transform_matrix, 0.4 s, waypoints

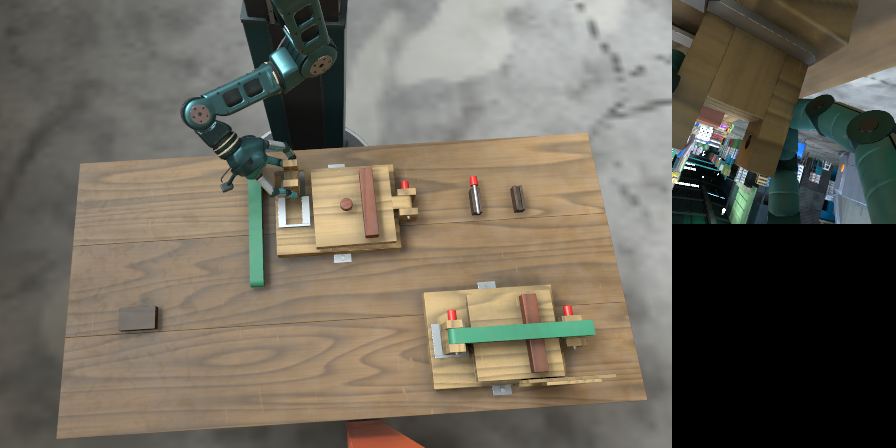R 222 10 74, -18 69 -70, -98 -19 7, 41, tips 0 -70 153, 7 4 151, -7 4 151. Base. Camera 715 165 1221, -30 -3 -95, -8 100 -1
matrix: 0.089 -0.979 -0.183 0.222 -0.702 -0.192 0.686 0.010 -0.707 0.067 -0.704 0.074; gripper: 0.041; thumb: 0.000 -0.070 0.153; index: 0.007 0.004 0.151; middle: -0.007 0.004 0.151
base: 0.000 0.000 0.000

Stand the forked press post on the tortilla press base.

matrix: 0.092 -0.980 -0.178 0.251 -0.703 -0.191 0.685 0.014 -0.705 0.063 -0.706 0.072; gripper: 0.026; thumb: 0.000 -0.028 0.152; index: -0.011 -0.007 0.137; middle: 0.011 -0.007 0.137
